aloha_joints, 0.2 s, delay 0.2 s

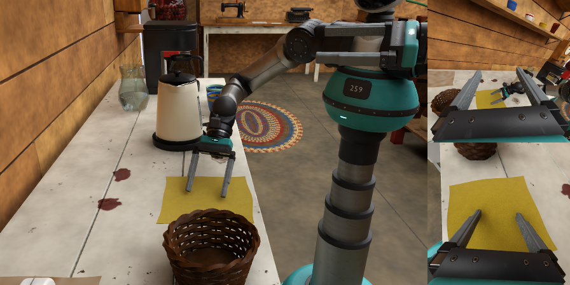R joints -14 55 -6 128 -137 51 10, 388 -219 18, 63 30 -71, 44 -90 1, 80. L joints 40 26 6 131 -86 79 16, 356 45 402, 32 -95 -7, -87 -32 37, 80. Torso joints 264. Camera 984 353 507, -68 -62 -40, -68 74 0
[0.692, 0.445, 0.098, 2.284, -1.504, 1.375, 0.271, 1.00, -0.242, 0.968, -0.105, 2.226, -2.385, 0.882, 0.172, 1.00, 0.264]

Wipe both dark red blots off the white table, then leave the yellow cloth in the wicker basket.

[0.693, 0.445, 0.096, 2.281, -1.506, 1.375, 0.270, 1.00, -0.244, 0.956, -0.118, 2.206, -2.395, 0.866, 0.160, 1.00, 0.264]
